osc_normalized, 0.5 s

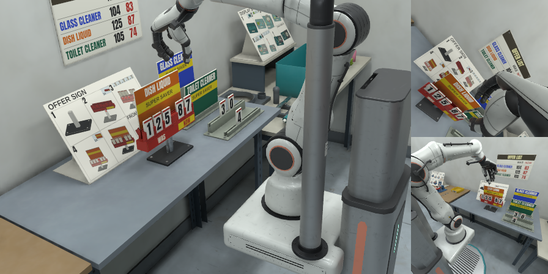R 503 -92 1223, 8 -36 -93, 100 -1 9, 50, tips 21 31 177, 34 102 178, 9 102 178, -14 57 94, -30 56 85. Base. Camera -358 980 1626, 52 -72 -46, -83 -55 -7

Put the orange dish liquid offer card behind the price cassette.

done
